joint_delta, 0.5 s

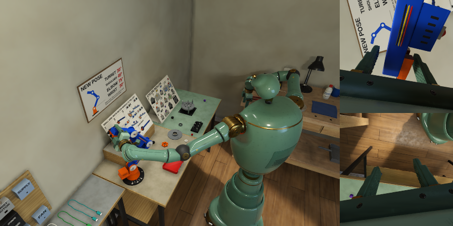R joints 112 49 -119 111 -108 84 -29, 435 -240 249, 1 1 -100, -89 45 0, 65. L joints 3 69 69 42 125 -79 12, 320 855 462, 98 17 -1, -10 49 -86, 66. Torso joints 408. Base. Camera -696 961 1354, 72 -32 -62, -42 -91 -1

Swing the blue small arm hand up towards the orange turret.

R500500500501500500500500 L479484529532483501509500 B500500499
